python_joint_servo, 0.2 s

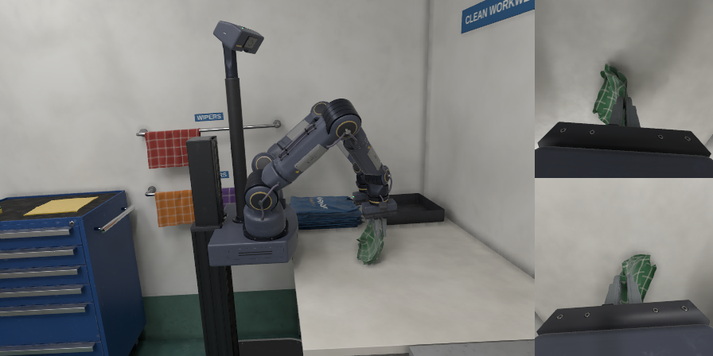R joints 4 45 21 105 -50 41 -39, 472 -101 917, 9 9 -99, -100 1 -9, 10. L joints -2 51 24 100 -54 45 -28, 472 32 917, 9 -9 -99, 100 2 9, 3. Torso joints 578. Base. Camera 119 -1312 1420, -3 97 -22, 100 2 -7
right.servo_j([0.074, 0.788, 0.363, 1.829, -0.876, 0.711, -0.679])
right.gripper.move(0.010)
left.servo_j([-0.043, 0.895, 0.427, 1.750, -0.938, 0.786, -0.493])
left.gripper.move(0.003)
torso.move(0.578)
base.move(0.000, 0.000, 0.000)

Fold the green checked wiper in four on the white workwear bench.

right.servo_j([0.048, 0.703, 0.370, 1.862, -0.886, 0.709, -0.655])
right.gripper.move(0.006)
left.servo_j([-0.070, 0.811, 0.429, 1.786, -0.950, 0.780, -0.456])
left.gripper.move(0.000)
